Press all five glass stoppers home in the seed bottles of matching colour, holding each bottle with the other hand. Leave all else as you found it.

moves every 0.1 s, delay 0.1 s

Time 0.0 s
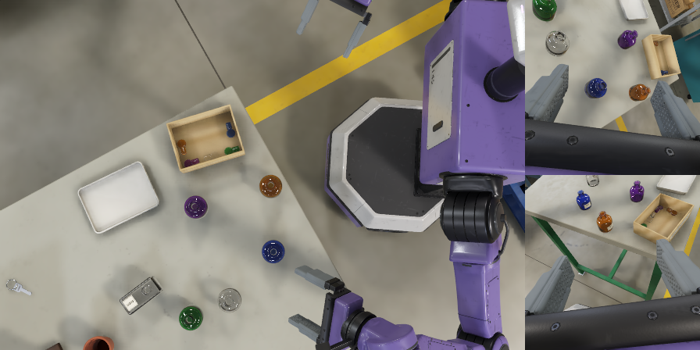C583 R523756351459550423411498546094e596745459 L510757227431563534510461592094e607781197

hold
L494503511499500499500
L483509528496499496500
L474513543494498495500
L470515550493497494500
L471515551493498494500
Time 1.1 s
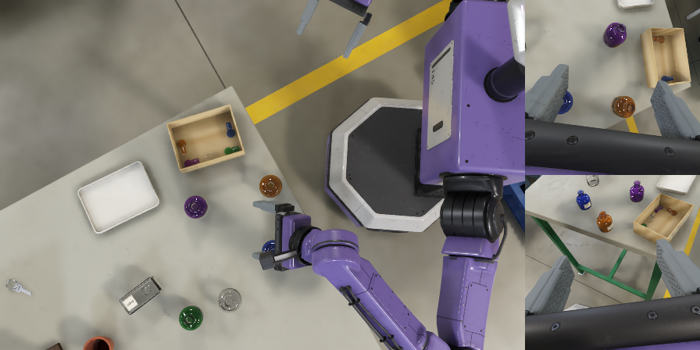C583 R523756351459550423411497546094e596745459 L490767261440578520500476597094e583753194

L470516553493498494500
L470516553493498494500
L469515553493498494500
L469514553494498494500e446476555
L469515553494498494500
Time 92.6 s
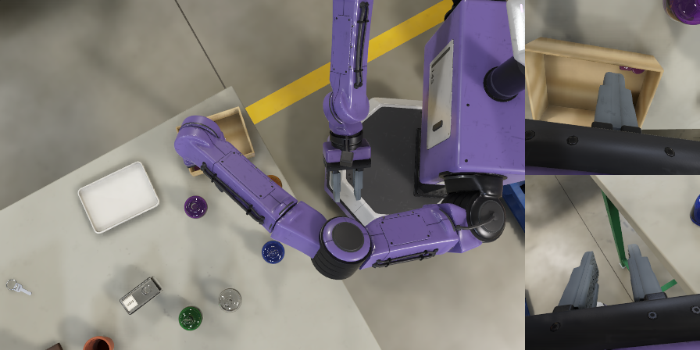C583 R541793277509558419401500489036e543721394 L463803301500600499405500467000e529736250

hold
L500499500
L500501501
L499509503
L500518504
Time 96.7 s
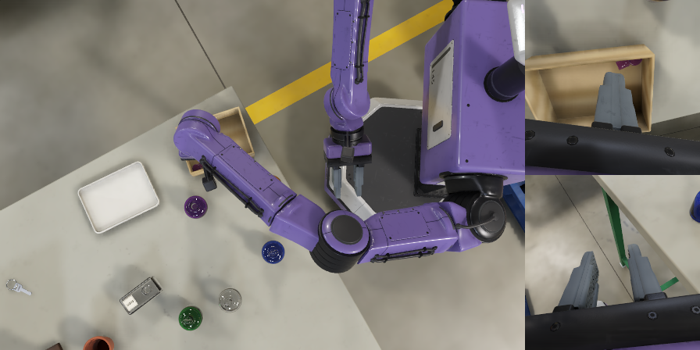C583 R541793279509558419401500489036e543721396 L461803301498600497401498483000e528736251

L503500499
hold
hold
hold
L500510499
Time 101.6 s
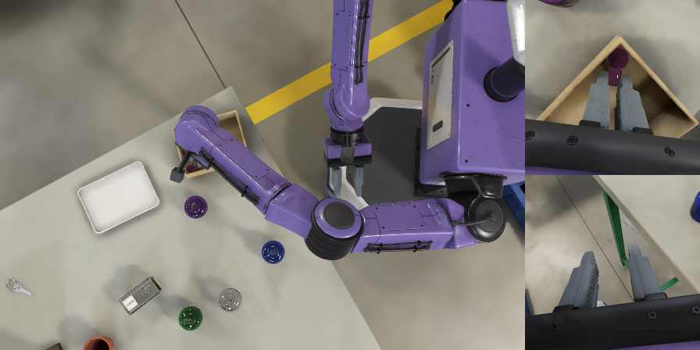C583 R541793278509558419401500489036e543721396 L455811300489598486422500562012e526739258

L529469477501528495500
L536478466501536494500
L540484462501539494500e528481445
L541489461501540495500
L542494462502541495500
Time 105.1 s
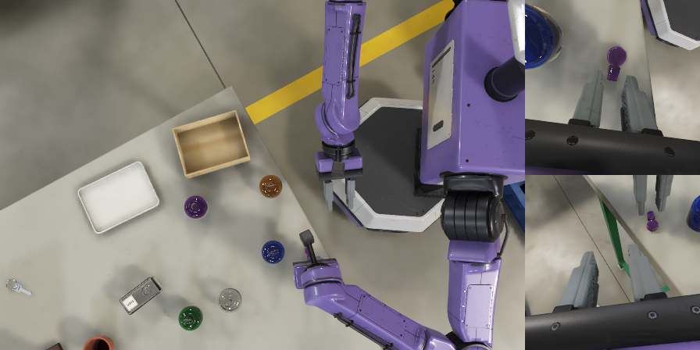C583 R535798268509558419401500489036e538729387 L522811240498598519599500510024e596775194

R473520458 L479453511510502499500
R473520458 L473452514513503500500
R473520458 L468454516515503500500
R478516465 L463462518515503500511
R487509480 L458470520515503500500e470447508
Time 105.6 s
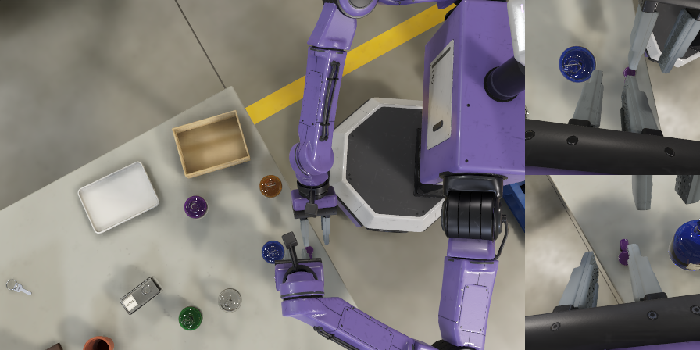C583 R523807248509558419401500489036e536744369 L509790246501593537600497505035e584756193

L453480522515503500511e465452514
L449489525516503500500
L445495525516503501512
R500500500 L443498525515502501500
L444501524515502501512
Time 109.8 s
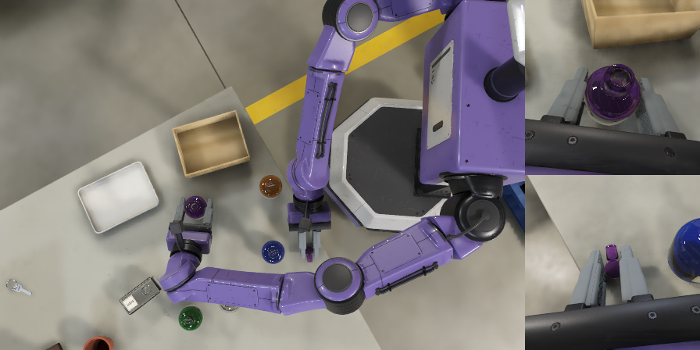C583 R522814245506558418400500493021e537748364 L454814276506557582600500493054e532760231

R486465507502490523500e504473507
R480466509504487530500
R478468511505485533500
R476470511506484534500
R474473512507483534500
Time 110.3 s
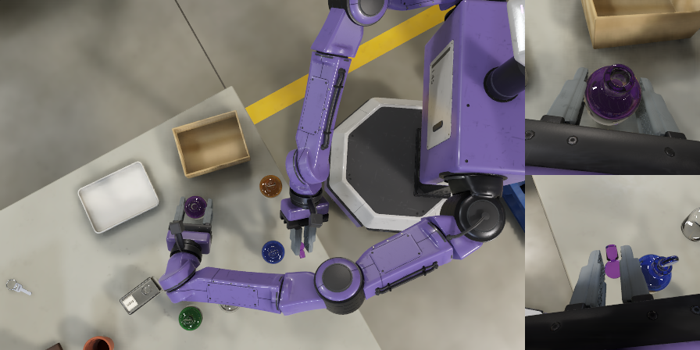C583 R515798248497561421409466477021e539735367 L454814276506558582600500493054e532760231

R472478513508482534500
R470483515509482533500e500494507
R466489517510482533500e498500508
R464493518511483532500e496504507
R463497518512482532500
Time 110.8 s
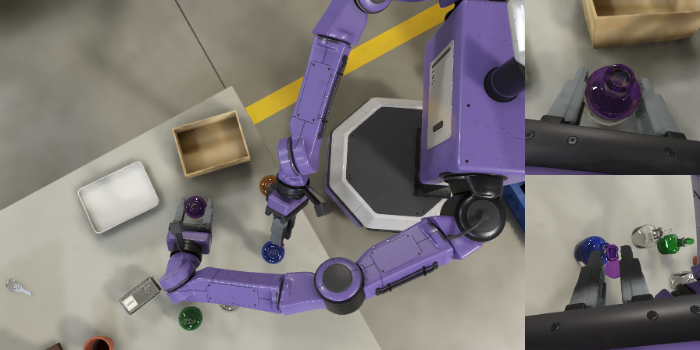C583 R500789255483566427454429446021e540731371 L454814276506558582600500493054e532760231

R462499518513482531500
R461501519514481531500
R462501519515481530500
R462500519516481530500
R462500519517481529500
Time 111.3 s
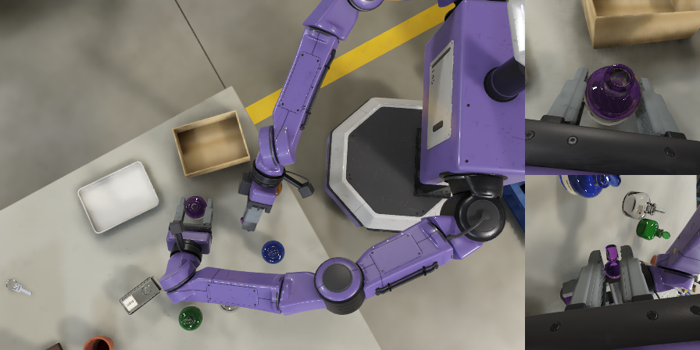C583 R482788263470569435509434426021e537735372 L454814276506558582600500493054e532760231

R461500519518481528500
R461500520519481528500e496514498
R462500520520480527500
R462501519520481526500
R466503517519483523500
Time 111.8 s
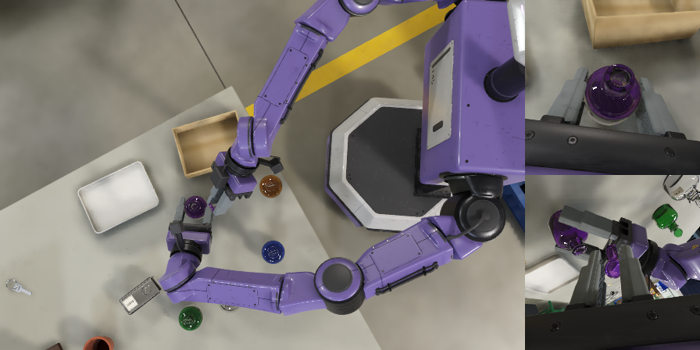C583 R466788271459571443552467421021e536740372 L454814276506558582600500493054e532760231

R473507514516486519500
R483513509510491512500
R492518504505496506500
R497514501
R500508500
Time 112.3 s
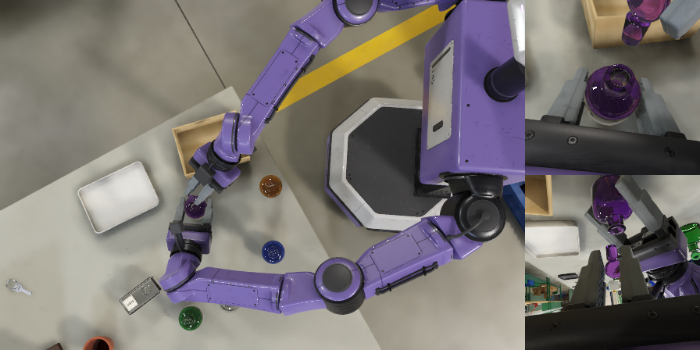C583 R455793277451571449572500430021e536745369 L454814276506558582600500493054e532760231

hold
hold
hold
R500501496
R500503492499500500500
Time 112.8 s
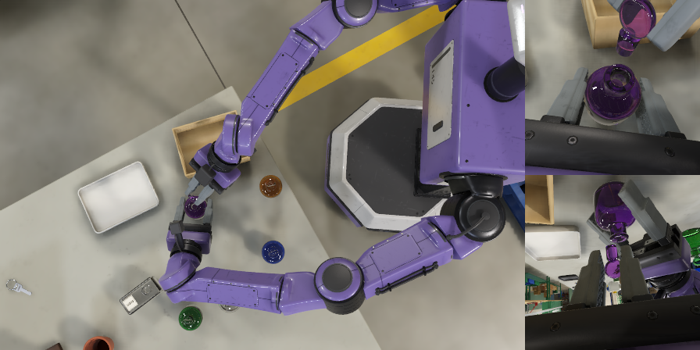C583 R455795277451571450572500430021e536746368 L454814276506558582600500493054e532760231

R500505489
R500506490
R500507494499500500500
R500508497
R499508500
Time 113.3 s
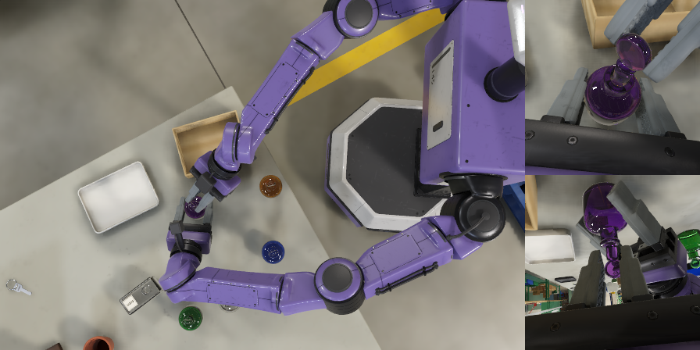C583 R455797273451570449572499430021e537749364 L454814276506557582600500493054e532760231

R500509501
R500510501
R500510500
R500510500
R500510500
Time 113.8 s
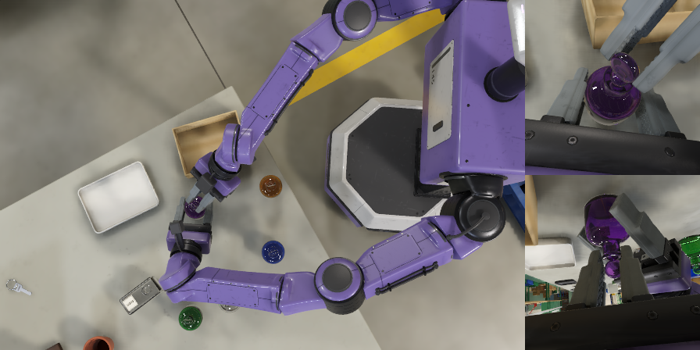C583 R455801273451570448572499430021e536751364 L454814276506558582600500493054e532760231

R500511501
hold
hold
R500505501
R500501501502500498515e499504498
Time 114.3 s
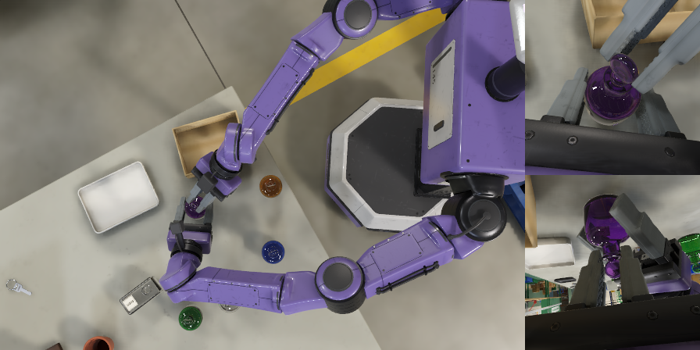C583 R455801273450568447572499430021e536751365 L454814276505558582600500493054e532760231

R500500500
R499498500
R500498500501500500500
hold
hold
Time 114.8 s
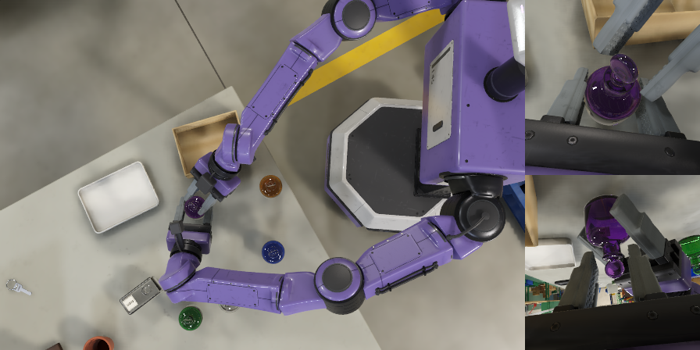C583 R455801273451570448572499430036e536751364 L454814276506558582600500493054e532760231

hold
R505489506 L500500501500500500518
R511479512 L500499500
R513471520 L500494499
R513471526 L500486497
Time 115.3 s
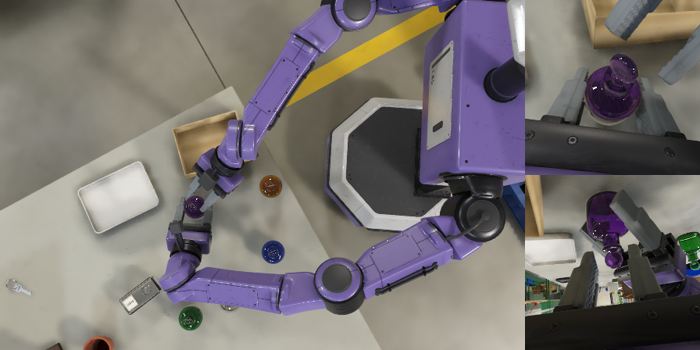C583 R457797275451570449572499430036e536747368 L454814276506558582600500493054e532760231

R511471535 L500473494
R509472542e502475546 L500463491
R508472547e504480549 L502456490
R507473548 L506455491
R507472548 L520459493
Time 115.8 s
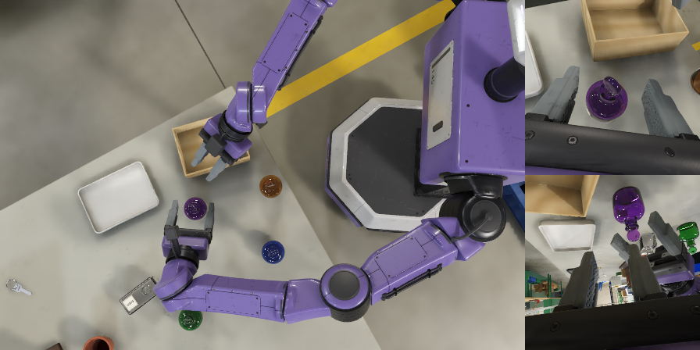C583 R461783295450570449572499430036e537732391 L455797272506558582600500493072e535752227

R508474544 L536462495e535471460
R506482530 L549464498
L554464499
R501498503 L555466500
L551469499
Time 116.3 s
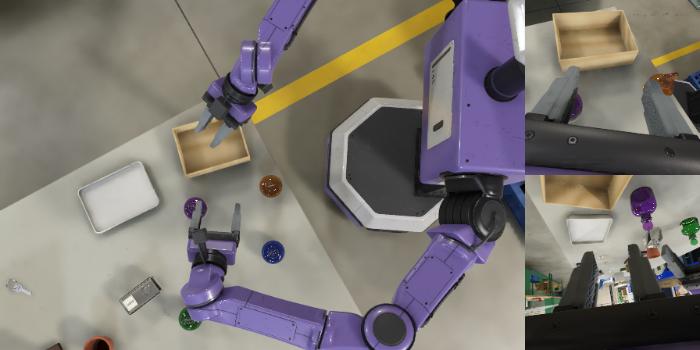C583 R464776307451570448572499430036e540728403 L473782271505558582600500494072e549743212

L535479500
L517489501
hold
hold
hold
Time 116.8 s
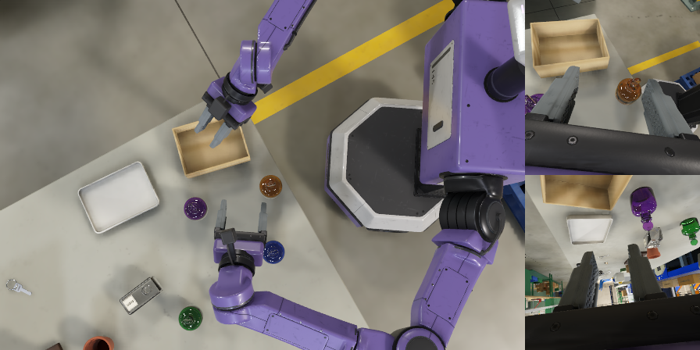C583 R463776307451570448572499430036e540728403 L484775271506557582600500493072e562742203

hold
hold
hold
hold
hold
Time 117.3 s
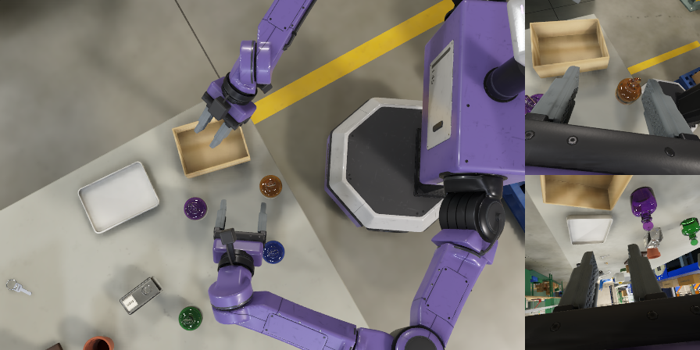C583 R463776307451570448572499430036e540728403 L484775271506557582600500493072e561742203

hold
hold
hold
hold
hold
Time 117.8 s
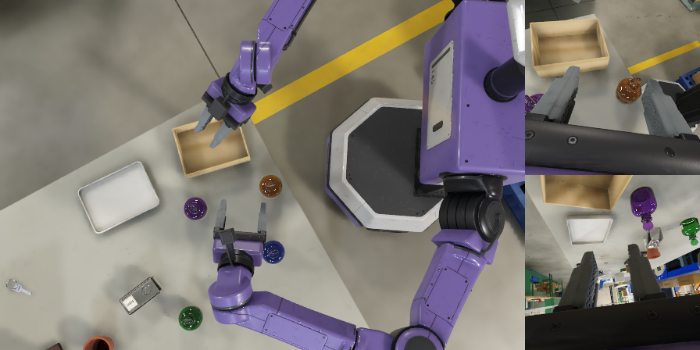C583 R463776307451570448572499430036e540728403 L484775271506557582600500493072e561742203

done
